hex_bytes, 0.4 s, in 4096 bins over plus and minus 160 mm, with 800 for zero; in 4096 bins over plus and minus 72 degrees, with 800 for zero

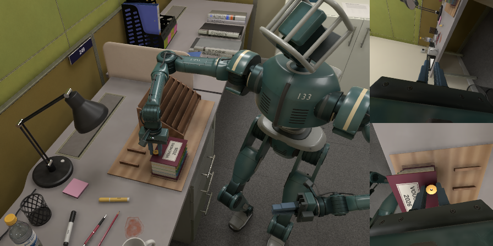R -137 931 857, 0 100 0, -99 0 16, 25. L 293 917 571, -100 8 -2, 8 100 0, 13. Base. Camera 1047, -1 67 74, 100 2 0

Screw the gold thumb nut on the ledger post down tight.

7FE7F68017FD7FFD02FFF800800800800800800E11800800800
